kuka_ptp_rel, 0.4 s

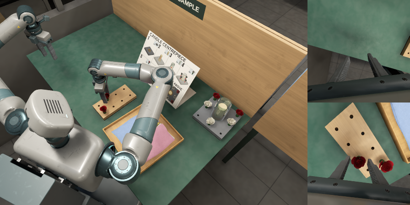R joints 94 2 -92 105 -86 87 -6, 453 116 66, 0 0 -100, -94 -34 0, 60. L joints 108 72 -82 107 -76 112 -142, 487 473 238, 0 0 -100, 0 -100 0, 61. Torso joints 591. Base. Camera -76 -408 1078, 50 20 -84, 39 -92 1

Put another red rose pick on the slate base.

R: PTP_REL {A1 -0.09, A2 -0.04, A3 -0.11, A4 -0.02, A5 -0.09, A6 -0.05, A7 0.01}
